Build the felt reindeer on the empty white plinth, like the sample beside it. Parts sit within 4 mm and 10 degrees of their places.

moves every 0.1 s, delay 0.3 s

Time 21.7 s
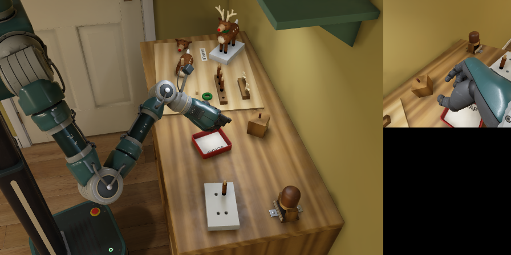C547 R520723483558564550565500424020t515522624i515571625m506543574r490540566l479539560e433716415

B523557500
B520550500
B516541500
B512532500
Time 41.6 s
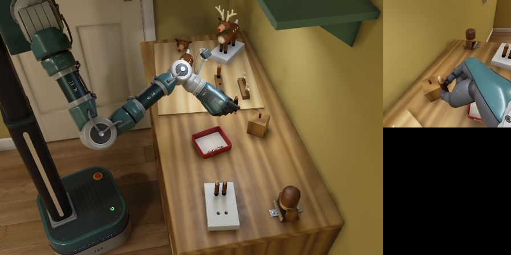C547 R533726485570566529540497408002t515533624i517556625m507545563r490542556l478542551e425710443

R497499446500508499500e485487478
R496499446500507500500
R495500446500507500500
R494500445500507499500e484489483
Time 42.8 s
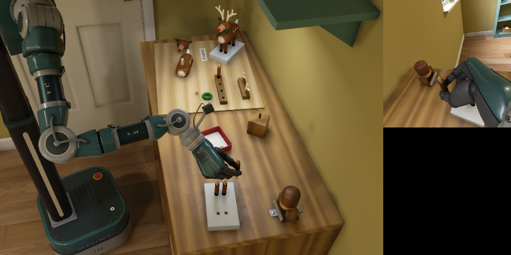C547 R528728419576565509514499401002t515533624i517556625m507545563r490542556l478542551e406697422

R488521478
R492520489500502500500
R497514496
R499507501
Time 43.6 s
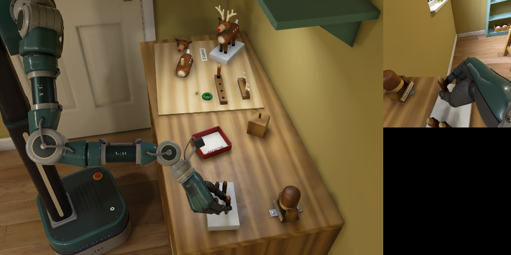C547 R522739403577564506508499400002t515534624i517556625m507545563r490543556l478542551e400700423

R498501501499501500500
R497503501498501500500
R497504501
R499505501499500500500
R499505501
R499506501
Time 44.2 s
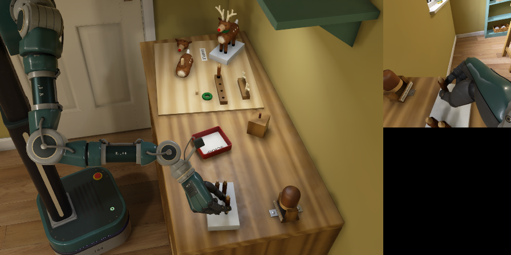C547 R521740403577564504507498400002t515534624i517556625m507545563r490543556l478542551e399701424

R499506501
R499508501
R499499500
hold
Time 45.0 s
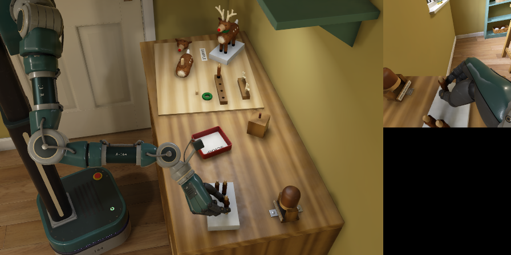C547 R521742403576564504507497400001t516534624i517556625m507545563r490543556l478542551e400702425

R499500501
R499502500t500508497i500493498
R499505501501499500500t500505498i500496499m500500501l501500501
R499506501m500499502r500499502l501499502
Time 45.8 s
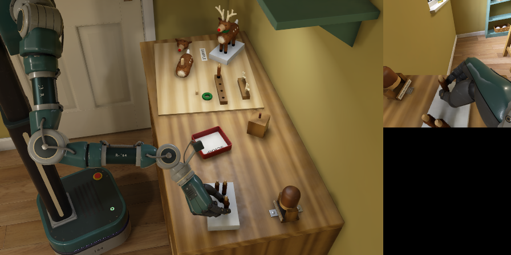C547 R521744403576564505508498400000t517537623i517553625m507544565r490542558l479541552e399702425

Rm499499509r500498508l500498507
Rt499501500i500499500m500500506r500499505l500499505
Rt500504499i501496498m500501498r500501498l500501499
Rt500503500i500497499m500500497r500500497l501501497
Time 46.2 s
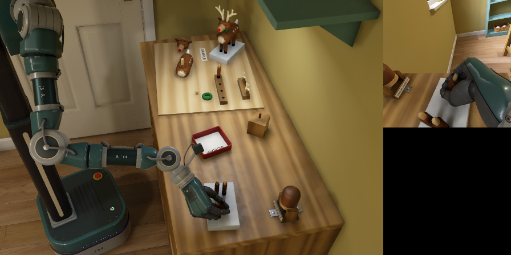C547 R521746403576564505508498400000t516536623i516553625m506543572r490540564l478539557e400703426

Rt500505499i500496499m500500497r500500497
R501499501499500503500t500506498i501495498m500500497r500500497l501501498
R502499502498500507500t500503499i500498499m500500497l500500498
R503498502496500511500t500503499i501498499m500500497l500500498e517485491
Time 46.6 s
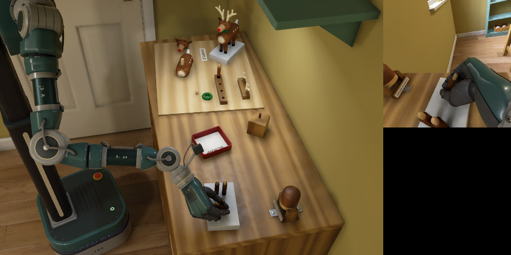C547 R521746403576564505508498400000t516537624i517552625m506543570r491540562l479540556e400703426

R503498502496500514500t500504499i501496499m500500497r499501498l500500498
R504498502495500516500t500505499
R504499503496501516500m500501498r500501498l500501498
R504499503496500515500i500496498m500501498r500501498
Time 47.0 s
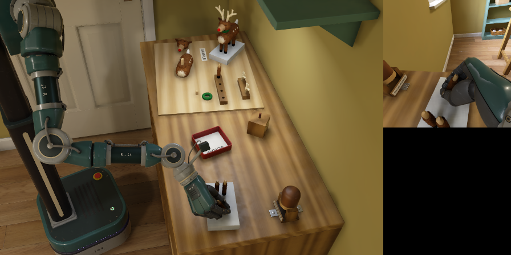C547 R522746403567574502508495400000t516538623i517551624m506544566r490541559l479540554e405699423

R503499503496500514500i500495498
R502500502496500512500t500505498r500501499
R502501502497500509500e517492500
R500501501499500505500
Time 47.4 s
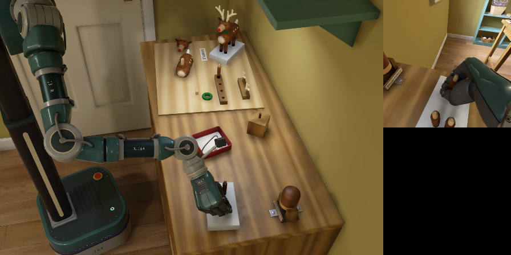C547 R523746404550586496509490401000t516539624i517550624m506545564r490542557l478541552e414694422

R499500500m500500499
Rl500501499
Rr499501499
hold
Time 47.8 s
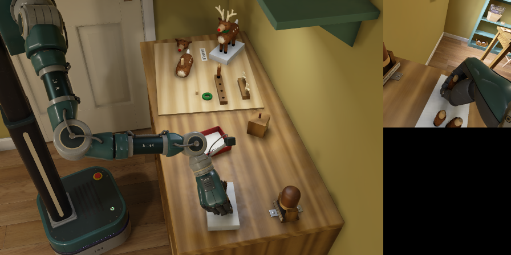C547 R524747404543590494510489401000t516539623i517550624m506545564r490542557l478541552e418692422

hold
Rt498491501i500502500
hold
Rt498491501
Rt499490501i501502500
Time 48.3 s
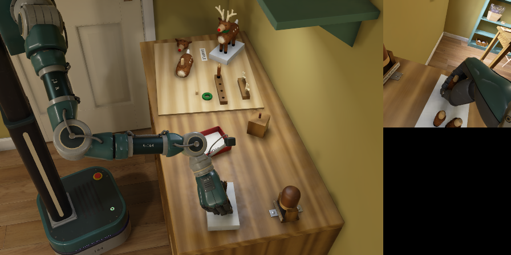C547 R524747404543590494510489401000t516539623i517550624m506545563r490543556l478542551e418692422

R499500501t500490501i501502500
Rt500490501i500502500
Rt501490501i501502501
Rt500490500i501502500
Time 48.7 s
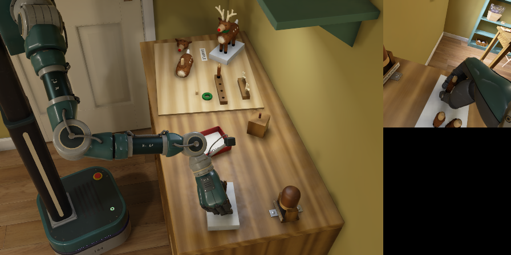C547 R524747403543590494510489401004t515529624i518552624m506545563r489543556l478542551e418692422

Rt500490500i501502500
Rt498490500i501502500
Rt498495500i501502500
Rt498499500i501502500
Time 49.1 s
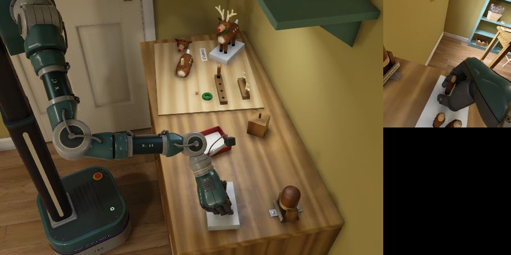C547 R524747403543590494510489401013t516521624i519554624m506545563r489543556l478542551e418692422

Rt498504500i501502500
Rt499505500i501502500
R498500500t498505500i500502500
R497497499t498505500i500502500
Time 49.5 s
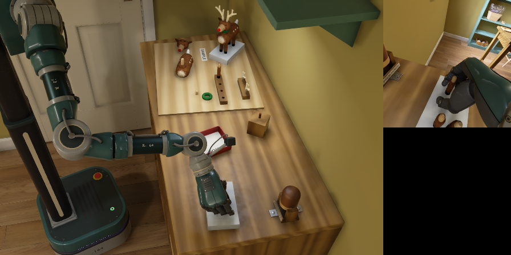C547 R524747404543590494510489401017t516519624i520557624m506545563r489543556l478542551e418692422

R494492499t498505500i500502500
R491484500t498501500i500503500
R488477501t499498500i500503500
R487472501t499496500i500504500
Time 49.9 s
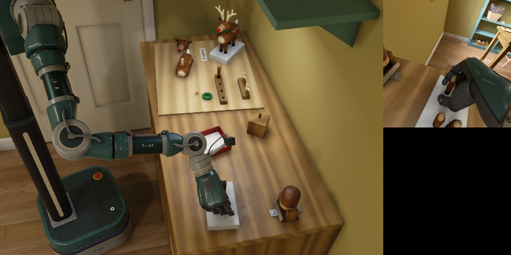C547 R523746403543590494510489401012t514525624i520559624m506545563r489543556l478542551e417691421

R489476501i500504501
R493487501i500505501
R497497501i501505501
hold
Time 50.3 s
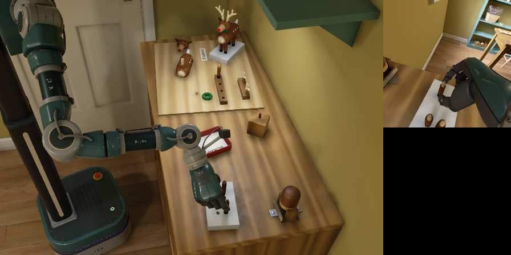C547 R519736403543590494510489401017t513522624i520564624m506545563r489543556l478542551e412688418

Ri501504500
R498497501t502501500i495503500m500499508r500498507l501498506
R494488503e496494496
R490478508500499499500e492493494
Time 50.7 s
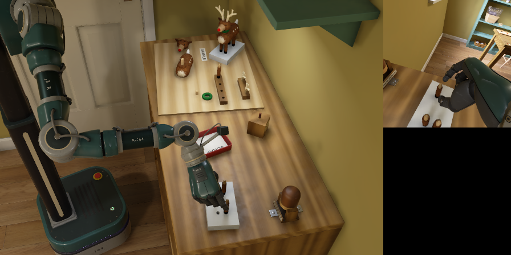C547 R518736403543590494510489401020t513522624i521569625m506545563r489543556l478542551e412688418

R490473523500498498500i498500500m500500505e493496496
R493476539500496498500m500500504r500500502l500500502e497500499
R498483551501495497500e504502502
R501490556501495496500r500500502e509503504
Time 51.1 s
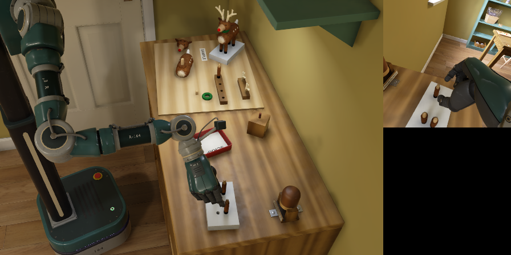C547 R516729407544590495511489401020t515522624i516571625m506544571r490541563l479540557e409686416

R502495557502495496500l500499501e513504506
R503498557502494496500r500499501e515505507
R502500557502493496500e515508509
R502501557502493496500r500499501e515510511
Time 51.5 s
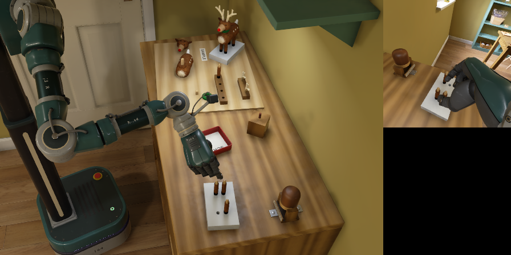C547 R515724429548588499517489402020t515522624i515571625m506544574r490541565l478540559e412688418

R501502557503493495500e514513514
R501503557503492495500e513516516
R499504557503492495500e512519519
R499504556503492495500e511520521
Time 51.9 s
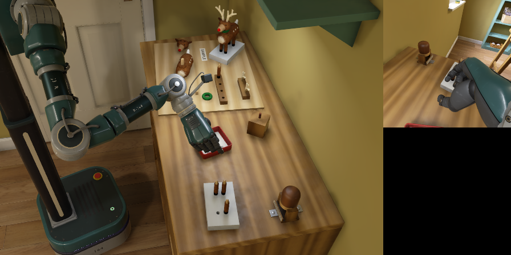C547 R517724451553584506526491404020t515522624i515571625m506544574r490540566l478539559e419691422

R499504556504492495500e510520522
R498504556504492495500e509521524
R498504556503492495500e509521525
R497505556503492495500e508520527
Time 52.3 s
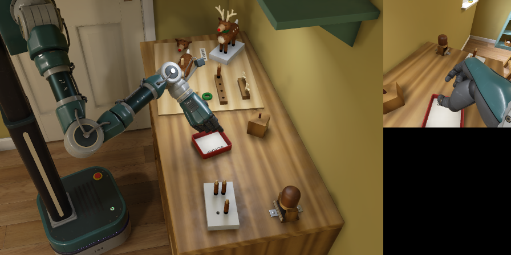C547 R517726474558580516535493407020t515522624i515571625m506544574r490540566l478539559e423700431

R497505556504491496500e507519528
R497505556504491496500e506518529
R497504556504492497500e507517530
R496504556504492497500e507515531
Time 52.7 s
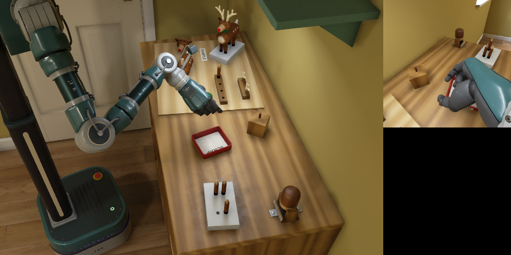C547 R516728497560576526545494411020t515522624i515571625m506544574r490540566l478539559e427708442

R496505556504492497500e507514532
R496505555503493497500e506513533
R497505555503493497500e506511534
R498506554503493497500e505509534
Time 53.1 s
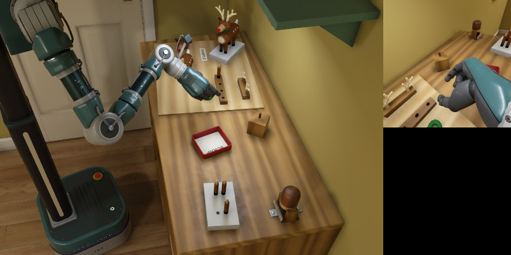C547 R515730520560571536555497416020t515522624i515571625m506544574r490540566l478539559e430715455

R499507548503494498500e505508531
R500508541503496498500e504506528
R502510530502497499500
R503511520502498499500
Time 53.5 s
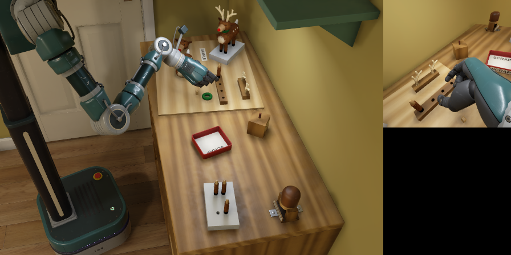C547 R515732542559568544562498421020t515522624i515571625m506544574r490540566l478539559e432719470

R503507510
hold
hold
hold
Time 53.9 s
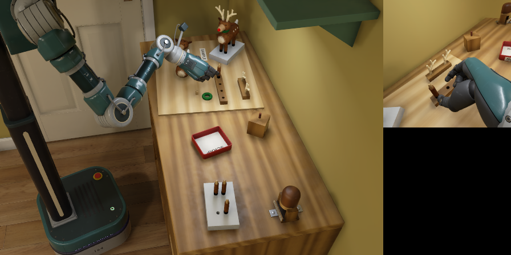C547 R516736551558566548564499423020t515522624i515571625m506544574r490540566l478539559e433720476

R504507504t500504500i500496500
R510514509500499499500
R512517511t500504500i500496500
R510514509t500504500i500496500
R507509507i500496500
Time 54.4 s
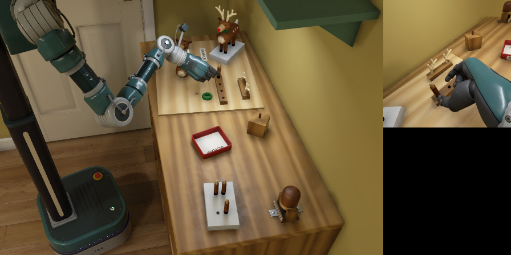C547 R517738552558566548564499423017t515524624i515570625m506544574r490540566l478539559e433720478

R504506505t500503500i500496500
Rt500504500i500496500
Ri500496500
R499499500t500504500i500495500
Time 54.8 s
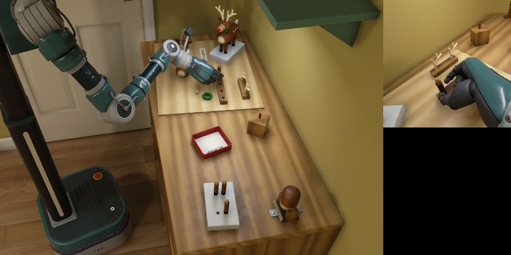C547 R522743556558565549565499424010t515529624i516565625m506544574r490540566l478539559e434720482

Rt500504500i500495500
Rt500504500i501495500
Rt499500500i500499500
Rt500504498i501495498m500500499r500500499l501500500
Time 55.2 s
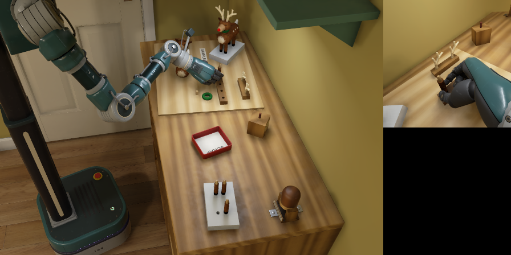C547 R522744556558565549565499424004t515533624i516560626m506544574r490540566l478539559e434720482

Rt500509497i501491497m500500497r500500497l501501498
Rt501512496i501489496
Rm500500497r500500497l501500497
Rm500500497r500500497l501500498
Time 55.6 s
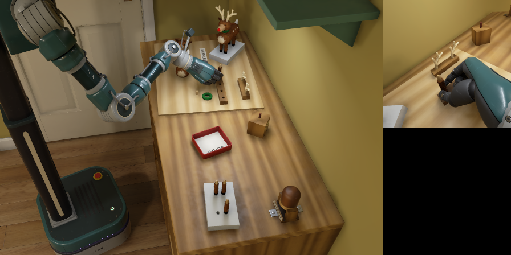C547 R522744556558565549565499424002t515533624i516558625m506544574r490540566l478539559e434720482

Rm500500497l501500498
Rm500500497r500500497l500500498
R499494500
R499483500m500500497r500501497l500500498e506496499
R499475492500501500500e507495492
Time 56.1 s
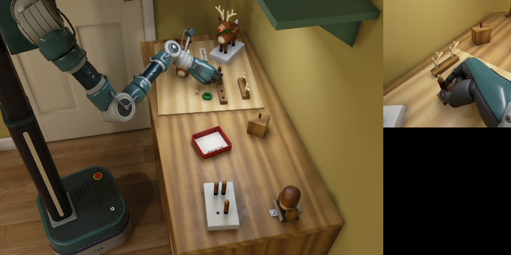C547 R522744556558565549565499424001t515534624i516557625m506544569r490540561l479540555e434720482

R500474476500503500500m500500497r500501498l500501498e505494481
R501478459499504500500e500495470
R500482450499505499500m500500497r500501498e496494464
R498486447500506499500e493494461
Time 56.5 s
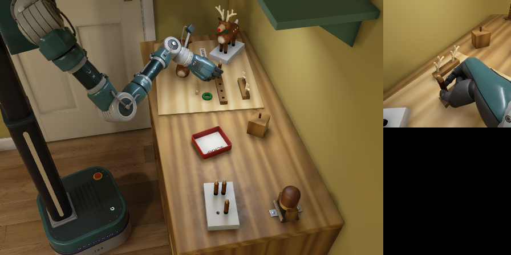C547 R522737554559565548564499423001t515534624i516557625m507544566r490540558l479540553e436719479

R496488447500506500500t502511497m500501498r500501499l500501499e492492461
R494488447500507500500e490491461
R493488447500507500500e488489462
R492489447500507499500t501511497r500502499e487488462
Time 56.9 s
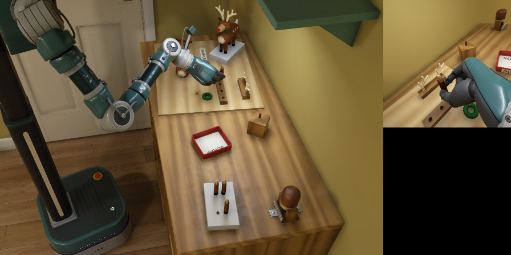C547 R523731534562565543558498419001t515534624i516557625m507544563r490541556l478541552e433716463

R491489447499507499500e486486462
R490489447499507500500e485483462
R489489448500508500500e484481463
R488489448500508500500e482479463
